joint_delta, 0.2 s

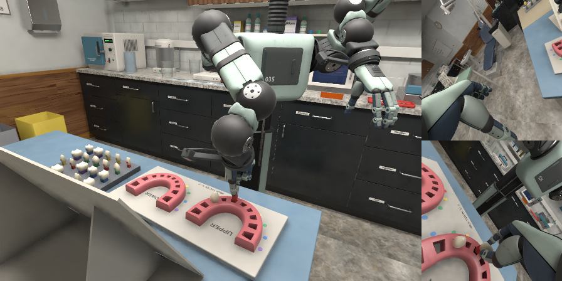R joints 109 17 26 61 59 -79 158, 475 -252 71, -3 2 -100, -85 53 4, 3, tips 13 28 104, 13 50 105, 6 37 53, -9 36 47. L joints 145 10 55 118 54 -2 12, 472 46 230, 0 0 -100, -100 0 0, 81, tips 13 10 103, 18 -89 104, 3 -89 105, -11 -90 102. Torso joints 755. Base. Camera 933 -408 395, -90 19 -39, 20 98 2

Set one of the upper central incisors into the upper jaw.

R474496516472542508461497t501513495i502487495m500500500r500500500 B500500500
